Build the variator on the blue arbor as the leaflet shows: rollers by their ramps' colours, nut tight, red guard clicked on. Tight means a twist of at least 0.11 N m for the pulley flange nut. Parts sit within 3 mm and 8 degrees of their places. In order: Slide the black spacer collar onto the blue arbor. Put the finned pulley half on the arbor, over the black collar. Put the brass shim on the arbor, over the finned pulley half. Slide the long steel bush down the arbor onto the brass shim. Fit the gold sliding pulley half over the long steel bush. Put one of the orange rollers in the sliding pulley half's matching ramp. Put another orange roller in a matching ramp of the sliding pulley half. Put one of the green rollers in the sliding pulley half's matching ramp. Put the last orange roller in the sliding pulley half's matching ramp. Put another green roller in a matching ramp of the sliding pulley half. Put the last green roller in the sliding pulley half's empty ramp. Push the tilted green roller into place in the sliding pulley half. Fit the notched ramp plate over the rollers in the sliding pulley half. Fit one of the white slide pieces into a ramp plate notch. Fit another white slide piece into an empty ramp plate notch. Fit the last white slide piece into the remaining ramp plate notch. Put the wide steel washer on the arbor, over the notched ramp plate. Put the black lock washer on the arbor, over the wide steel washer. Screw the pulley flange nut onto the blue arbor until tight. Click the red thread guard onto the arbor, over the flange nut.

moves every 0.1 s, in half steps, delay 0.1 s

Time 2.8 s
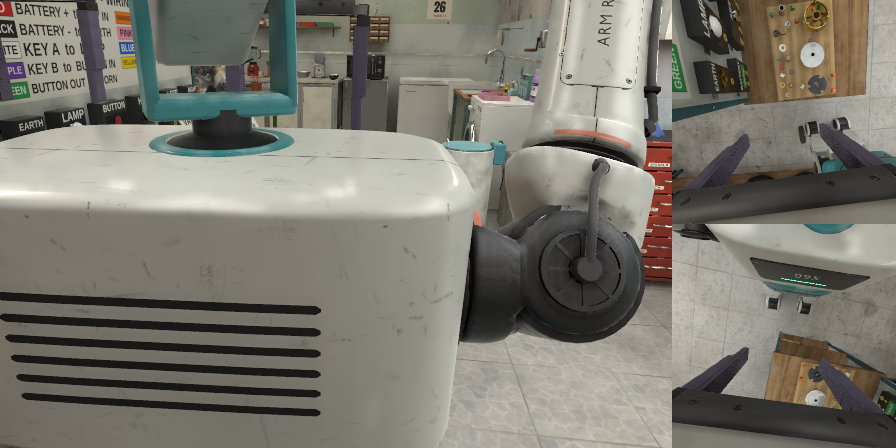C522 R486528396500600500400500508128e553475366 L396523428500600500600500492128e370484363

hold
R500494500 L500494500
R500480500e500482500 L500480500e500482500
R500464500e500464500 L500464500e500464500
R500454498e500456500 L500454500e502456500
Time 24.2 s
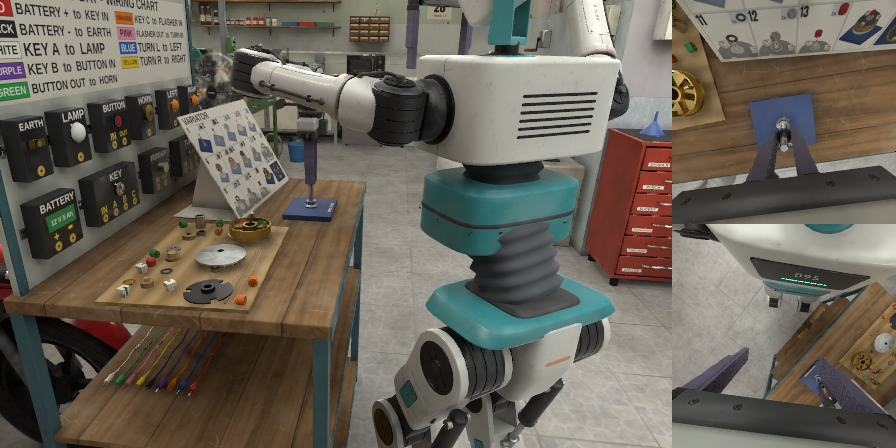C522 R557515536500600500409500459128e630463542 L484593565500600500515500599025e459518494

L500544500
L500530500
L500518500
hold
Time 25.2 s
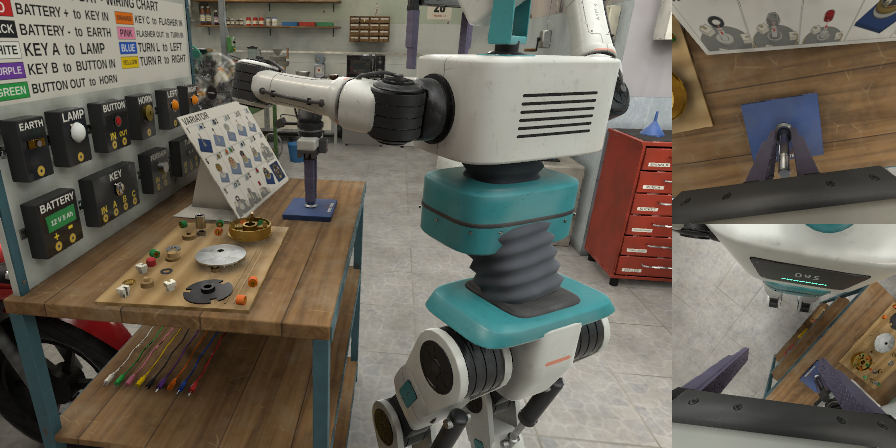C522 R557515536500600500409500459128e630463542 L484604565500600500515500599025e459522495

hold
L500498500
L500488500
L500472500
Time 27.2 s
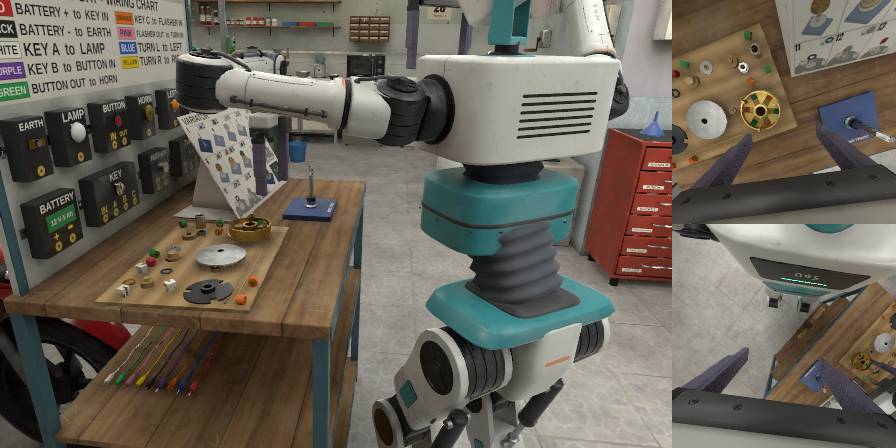C522 R557516536500600500409500459128e630463542 L461584521500600501531499595116e445518450

L452522406498514500500
L454522406498514500500
L454524406498512500500
L455524410498510500500
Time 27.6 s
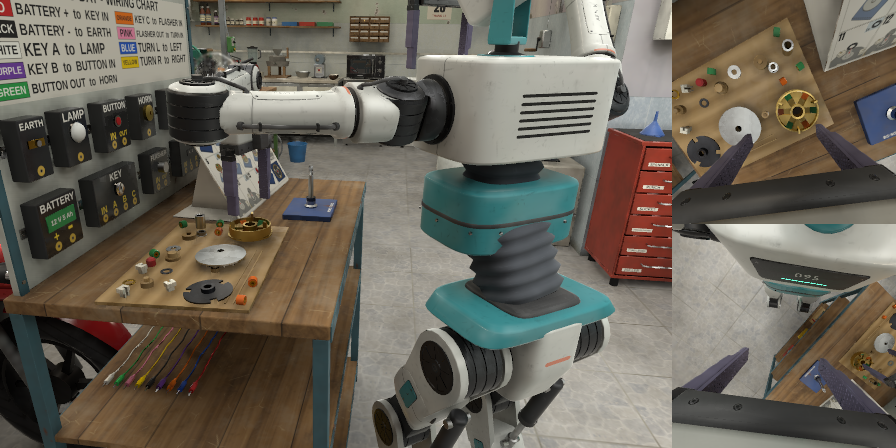C522 R557515536500600500409500459128e630463542 L451589501500600501542499591116e448527428

L459524421498510500500
L466524432
L471528443498504500500e529524454
L475534452
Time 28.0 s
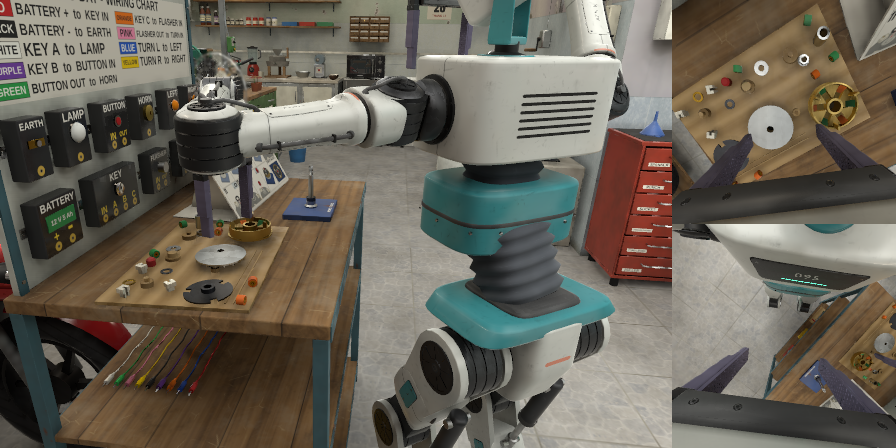C522 R557515536500600500409500459128e630463542 L442594484500600501547499588116e456533411

L486536473
L495530489
L500516498
hold
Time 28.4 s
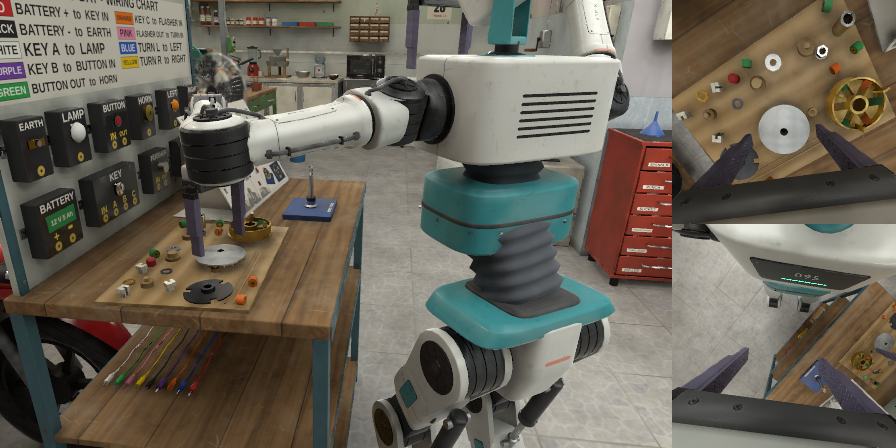C522 R557516536500600500409500459128e630463542 L440601479500600500548500588116e459535406

hold
L500508502
L500516502
L500524500
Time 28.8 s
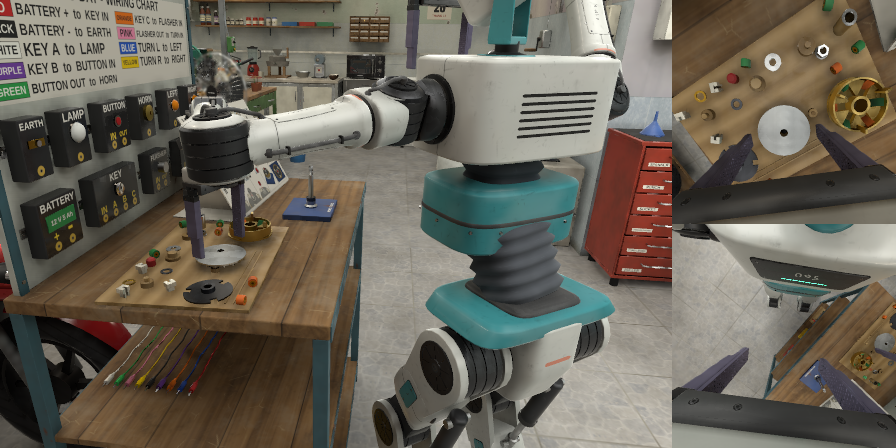C522 R557515536500600500409500459128e630463542 L440602479500600500548500588116e459535406

L500530500
L500526500
L500518500
L500510500
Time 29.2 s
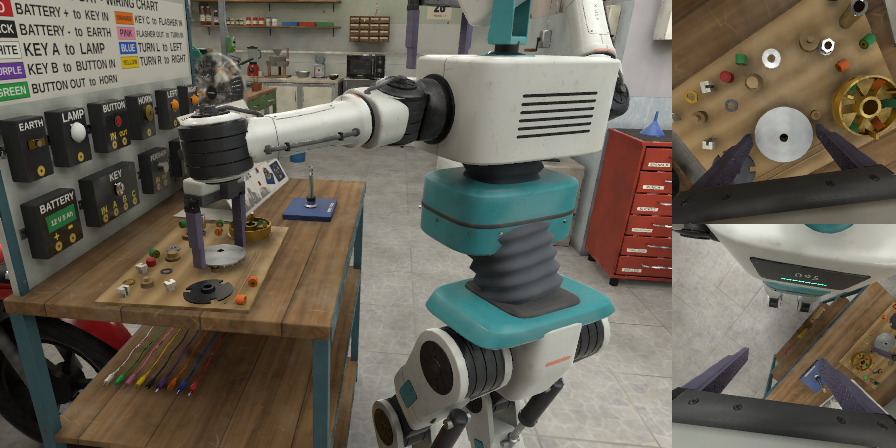C522 R557515536500600500409500459128e630463542 L440608479500600500548500588116e459535407

hold
hold
L500500500500500500478
hold
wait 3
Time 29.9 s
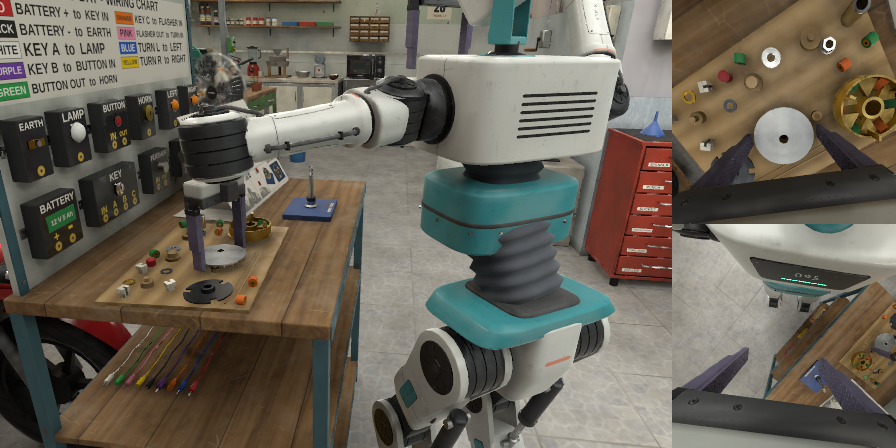C522 R557515536500600500409500459128e630463542 L440609479500600500548500588106e459535407

hold
L500498500
L500488500
L501472504
L511456520
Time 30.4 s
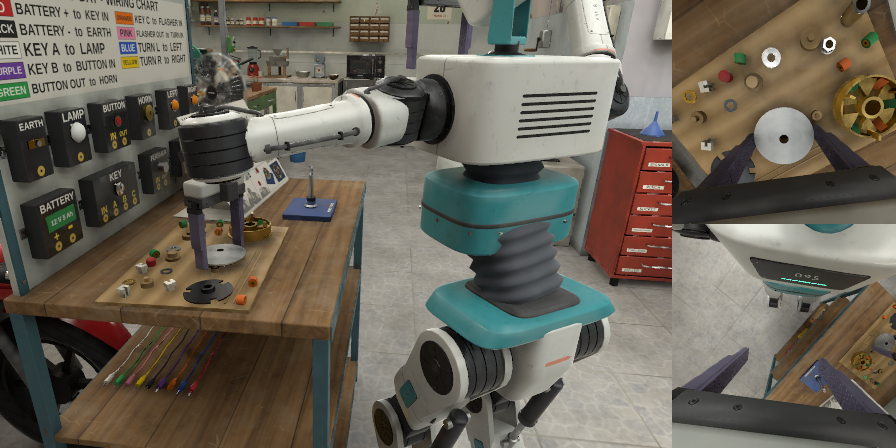C522 R557516536500600500409500459128e630463542 L440608479500600500548500588104e459535407

L522444542
L533446564
L539456581
L543466591
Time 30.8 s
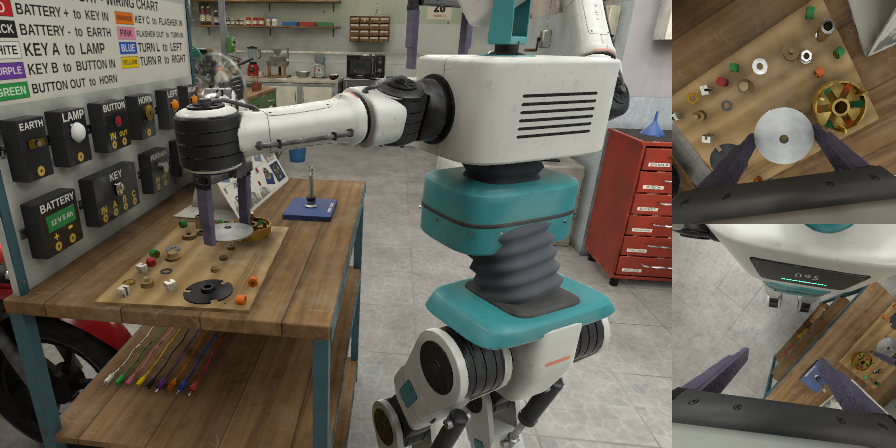C522 R557515536500600500409500459128e630463542 L444597487500600500548500588104e455532413

L545470590
L545470590
L545470590e480464593
L545470590e488456591
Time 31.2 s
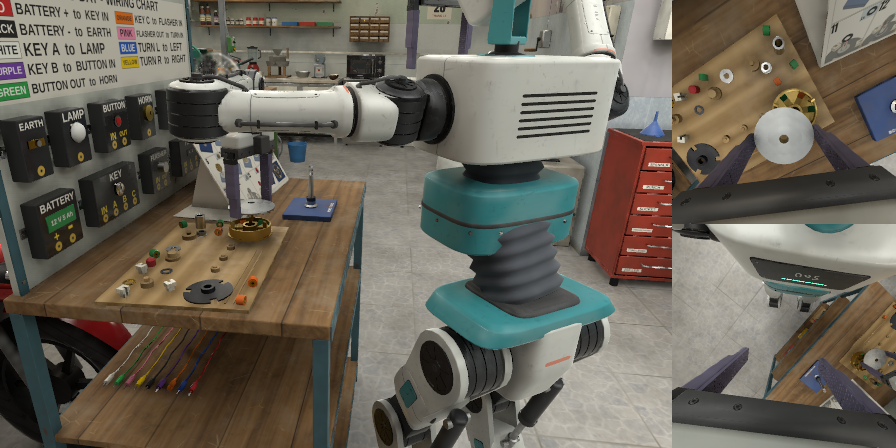C522 R557515536500600500409500459128e630463542 L454590507500600499547501588104e447525433

L546470592e495460594
L545470590e501470596
L547470590e509470594
L545470590e517470593
